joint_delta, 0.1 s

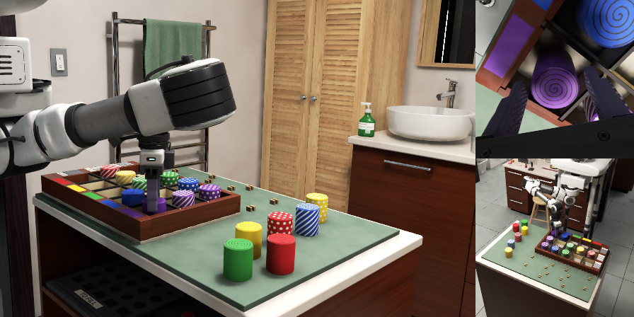R joints 72 106 -83 142 106 -82 110, 533 8 80, 0 0 -100, 65 76 0, 62. Torso joints 622. Base. Camera -63 -834 405, 70 69 -22, 71 -71 3

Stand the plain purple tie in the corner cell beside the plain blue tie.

R500500500500500500500506 B500500500
